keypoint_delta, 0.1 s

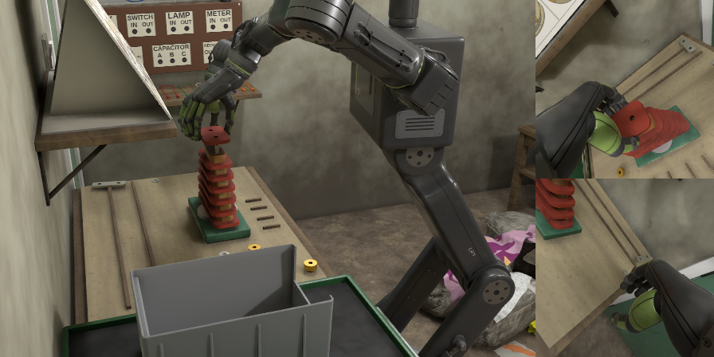R -177 511 1494, 0 100 1, -74 0 -67, 42, tips 15 18 125, 21 74 125, 4 75 126, -13 76 122, -27 77 110. L -124 407 1205, 1 100 0, 96 -1 26, 50, tips 16 -15 124, 21 -80 126, 4 -80 125, -13 -80 121, -28 -84 109. Base. Camera 630, 0 40 92, 100 1 0

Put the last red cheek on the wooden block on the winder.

R500500500503500504497500498t500500500i500500500m500500500r500500500l500500500 L501509500485500496514500504t501474494i500515498m501508499r500504499l500501500 B500500500
